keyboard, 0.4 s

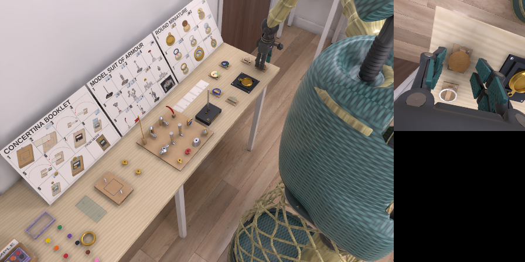R 352 1278 1420, 0 100 0, -59 0 -81, 56. Camera 1324, 0 80 60, 100 0 0

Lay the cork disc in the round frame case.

> d3 f3 w3
